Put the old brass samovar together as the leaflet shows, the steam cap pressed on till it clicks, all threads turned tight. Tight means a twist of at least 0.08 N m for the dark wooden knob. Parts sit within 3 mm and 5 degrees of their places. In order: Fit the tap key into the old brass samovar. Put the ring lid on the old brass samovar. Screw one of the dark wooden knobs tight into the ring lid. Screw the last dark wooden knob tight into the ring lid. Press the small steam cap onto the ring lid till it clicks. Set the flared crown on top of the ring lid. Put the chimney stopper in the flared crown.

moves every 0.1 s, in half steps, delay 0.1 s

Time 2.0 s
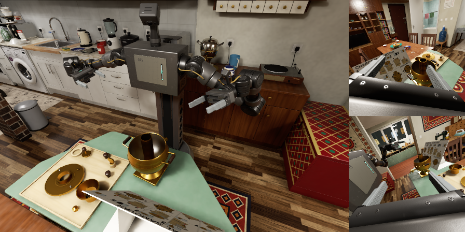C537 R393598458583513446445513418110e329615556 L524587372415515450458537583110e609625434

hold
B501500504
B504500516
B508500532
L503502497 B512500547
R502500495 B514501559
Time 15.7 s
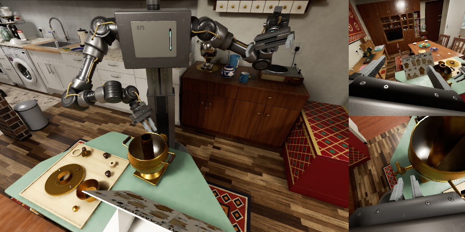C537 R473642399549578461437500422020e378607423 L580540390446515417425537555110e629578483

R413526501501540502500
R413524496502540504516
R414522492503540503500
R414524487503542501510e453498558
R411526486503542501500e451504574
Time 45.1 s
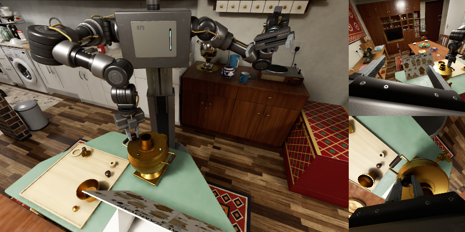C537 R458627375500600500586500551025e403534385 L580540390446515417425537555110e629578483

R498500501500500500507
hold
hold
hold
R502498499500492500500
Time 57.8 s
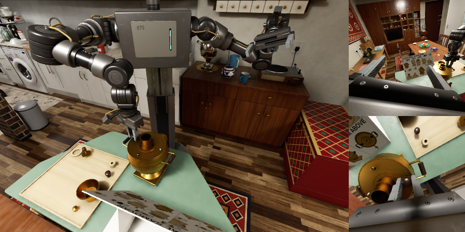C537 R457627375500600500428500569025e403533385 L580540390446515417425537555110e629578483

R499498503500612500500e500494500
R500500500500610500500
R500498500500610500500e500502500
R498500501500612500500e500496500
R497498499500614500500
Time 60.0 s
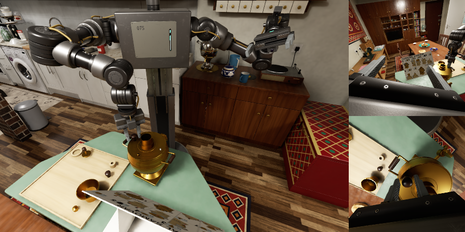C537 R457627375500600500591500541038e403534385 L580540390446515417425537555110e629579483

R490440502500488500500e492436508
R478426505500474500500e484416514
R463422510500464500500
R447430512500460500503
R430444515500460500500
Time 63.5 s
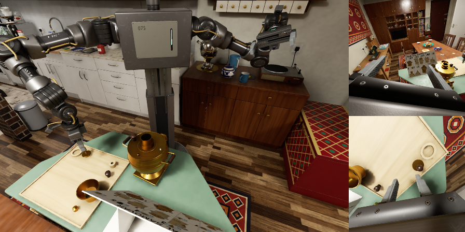C537 R391651382500600500443501582046e348545405 L589540398454515413421537549110e630578495

L503502501 B509500564
B508500556
B506500543
L496498500 B503500526
R496500502
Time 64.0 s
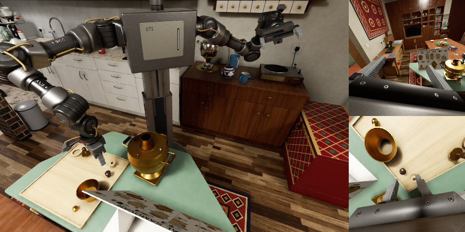C537 R420651362500600500427500568046e372545375 L609541420473515405412537531110e628579524

L495498498
hold
hold
hold
hold
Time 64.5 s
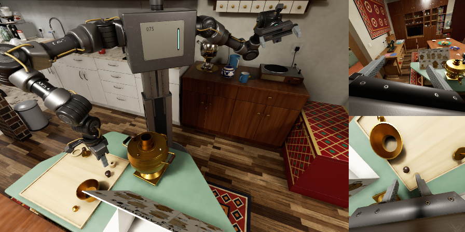C537 R421651361500600500425500567046e374545373 L610540422475515404412537529110e627578526

hold
hold
hold
hold
R500514500
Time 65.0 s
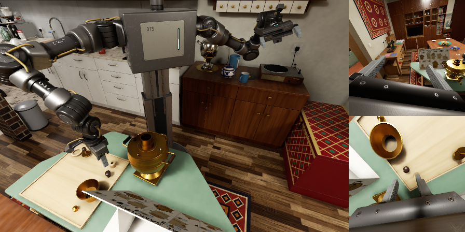C537 R422651361500600500426500567046e374545373 L610540422475515404412537529110e628578526

R502532499
R502558499
R501578497500498500496
R499584498
R499574498500500500492
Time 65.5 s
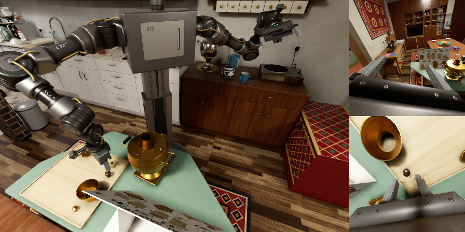C537 R422662361500600500425500566046e377552372 L610540422475515404412537529110e628578526

R500552500
R500530500
R500512500
hold
hold
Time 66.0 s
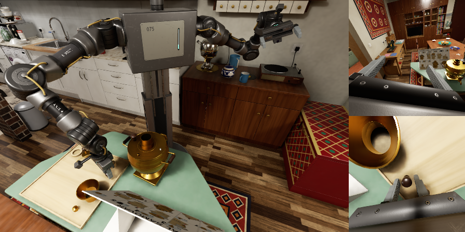C537 R422674361500600500425500566038e381560372 L610540422475515404412537529110e628578526

R500500500500500500462
hold
hold
hold
hold
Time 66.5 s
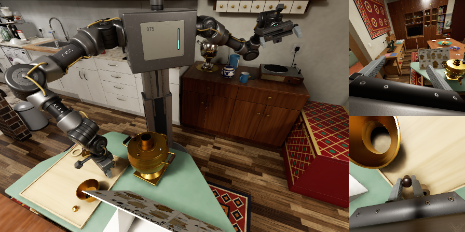C537 R422674361500600500425500566024e381560372 L610540422475515404412537529110e627578526

hold
R500488500e502484495
R502470499500498500500e495478498
R507438495500486500500e488456497
R510410489500476500500
R523394477500468500500
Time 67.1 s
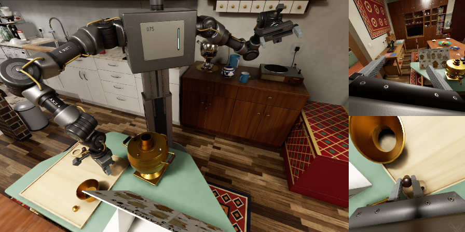C537 R423666360500600500421500562024e380555372 L610541422475515404412537529110e627578526

R535396470501464502500
R549402461501462502500
R560408458501464502500
R572416460500464500500e562442473
R580422463500464500500
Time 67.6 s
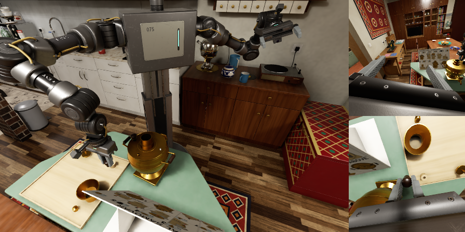C537 R434640351500600500406500534024e384540368 L610540422475515404412537529110e628578526

R588428471500462500500
R595432478502462499500
R603442492500464500500
R608450503500464500500
R607462521500464500500
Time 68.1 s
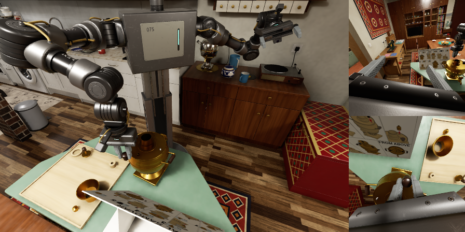C537 R458623346500600500400500502024e404527362 L610540422475515404412537529110e628578526

R606470532500464500500e595474493
R603480547500464500500
R594490555500466500500
R567500549500474500500
R541508534501482497500
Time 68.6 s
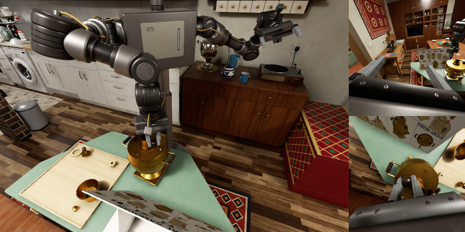C537 R484617357499600500404499471024e427522361 L610541422475515404412537529110e628578526

R516506517501492497500
hold
R498500501500500500500
R500500500
hold
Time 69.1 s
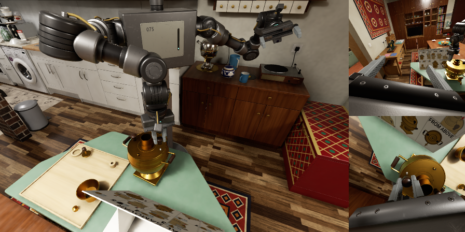C537 R487618360500600500406500465024e432523361 L610540422475515404412537529110e628578526

R500502500
R499508498
R497518499
R497530499
R497534499
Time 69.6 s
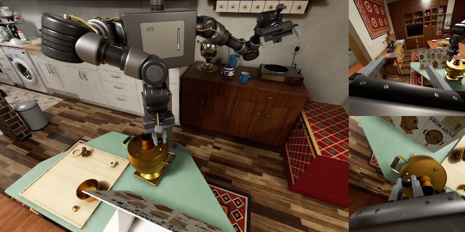C537 R487621360500600500406500465024e433524361 L610540422475515404412537529110e628578526

R500532500
R500524500
R498516501
R498508501
hold
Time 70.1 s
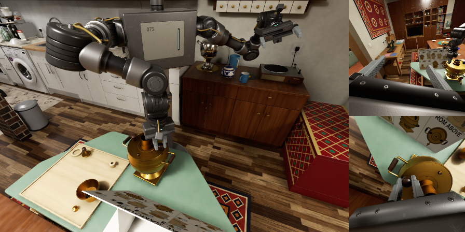C537 R487627360500600500406500465024e433529360 L610540422475515404412537529110e628578526

R500504500
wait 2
R500504500500546500500
R500504500500592500500e497512499
R500504500500616500500
R500504500500618500500
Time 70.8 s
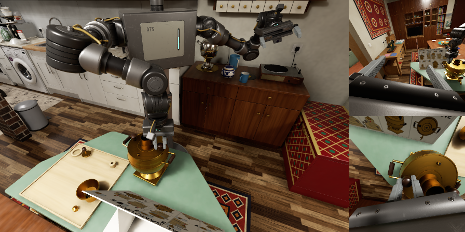C537 R487627360500600500400500505024e433530360 L610540422475515404412537529110e628578526

R500504500500620500500e497512499
R500504500500618500500e507500501
R500504500500618500500
R500504500500620500500e500500500
R500504500500620500500
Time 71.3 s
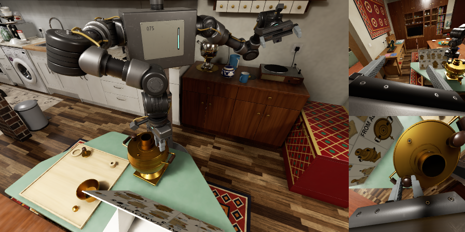C537 R487627360500600500454500589024e432533360 L610540422475515404412537529110e627578526

R500504500500618500500e500504500
R500504500500618500500e507496501
R500504500498620501500
R499504498498618501500e500514500
R499504498500610500500
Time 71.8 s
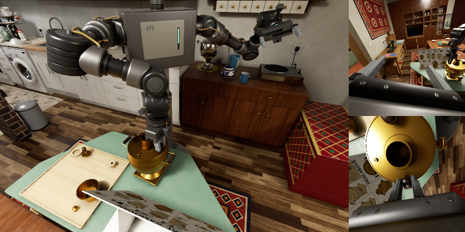C537 R487627360500600500554500584024e432532360 L610540422475515404412537529110e627578526

R499502498500572500500
hold
hold
hold
R500502500500500500510
R500502500500500500508
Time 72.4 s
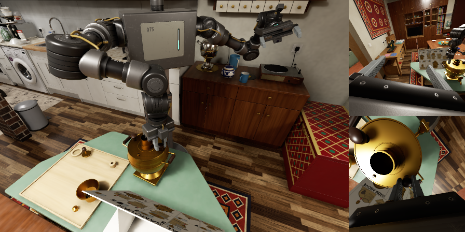C537 R487627360500600500584500555024e431535359 L610540422475515404412537529110e628578526

hold
hold
R500500500500492500500
R500500500500454500500e504488500
R498500501500412500500
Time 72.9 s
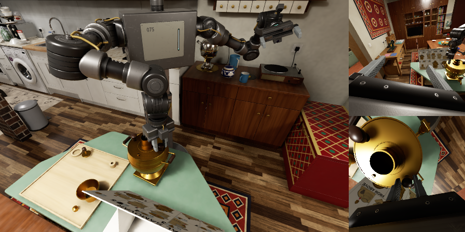C537 R487627360500600500581500559032e432535359 L610540422475515404412537529110e628578526

R500500500500388500500
R500500500500384500500e512478503
R500498500500382500500
R500498500500382500500
R500500500500384500500
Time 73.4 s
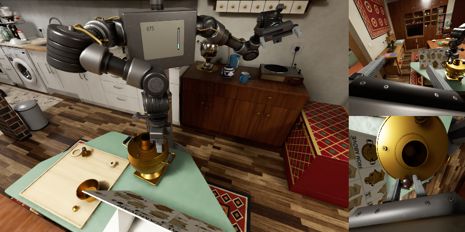C537 R487627360499600500495500600032e434530360 L610541422475515404412537529110e627578526

R500500500500384500500e511476504
R500500500502382499500
R500498500500382500500
R500500500500384500500e513476505
R498500501500384500500
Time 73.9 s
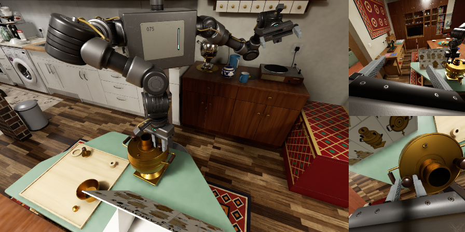C537 R487627360500600500412500547032e436525361 L610540422475515404412537529110e628578526

R498500501500384500500
R500500500500382500500e505494502
R500500500501384502500
R500500500501384502500e500500500
R500498500502382499500
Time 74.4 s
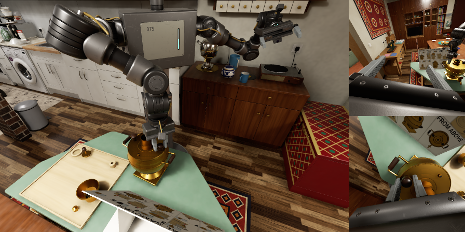C537 R487627360499600500415499448032e438521362 L610540422475515404412537529110e627578526

R500500500502382499500
R499498498500384500500e497502499
R498500501500384500500
R498502501502384499500e495504498
R500500500502382499500e500500500
